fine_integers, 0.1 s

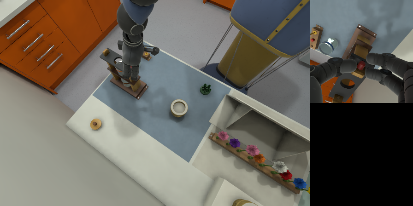R 743 -232 247, 6 -18 -98, 77 63 -6, 15, tips 0 -19 158, 15 17 160, -15 18 160. Base. Camera 885 102 782, -18 -27 -94, -76 65 -4
74308,-23225,24675,12771,27151,-2031,1458,0,-1934,15825,1517,1736,16005,-1517,1812,16030,0,0,0

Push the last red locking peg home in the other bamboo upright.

73893,-22524,27424,13059,27062,-1508,1801,0,-2108,15825,1517,1907,16005,-1517,2000,16032,-2,-4,0
